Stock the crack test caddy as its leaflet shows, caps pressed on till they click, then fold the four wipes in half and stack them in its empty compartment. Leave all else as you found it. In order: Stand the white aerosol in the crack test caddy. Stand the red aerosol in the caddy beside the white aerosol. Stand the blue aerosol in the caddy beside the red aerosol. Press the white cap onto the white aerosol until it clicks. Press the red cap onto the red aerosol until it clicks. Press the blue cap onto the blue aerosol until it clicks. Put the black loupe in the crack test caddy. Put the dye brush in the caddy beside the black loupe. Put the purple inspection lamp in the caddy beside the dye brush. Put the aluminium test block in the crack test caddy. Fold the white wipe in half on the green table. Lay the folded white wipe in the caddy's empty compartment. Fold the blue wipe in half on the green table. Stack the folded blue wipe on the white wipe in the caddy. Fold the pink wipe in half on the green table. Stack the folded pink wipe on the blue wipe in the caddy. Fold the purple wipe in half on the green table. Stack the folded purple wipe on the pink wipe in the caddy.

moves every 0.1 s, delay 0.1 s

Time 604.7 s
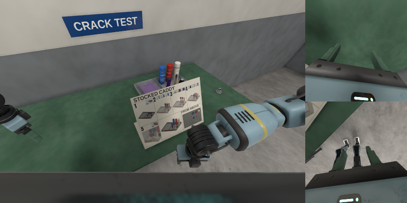C545 R535637292500600500600500501058e606551300 L365617315500600500410500544091e352549240 E500546

hold
hold
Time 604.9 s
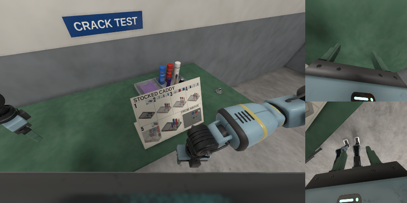C545 R535637292500600500600500501058e606551300 L365617315500600500410500544091e352549240 E500546

done
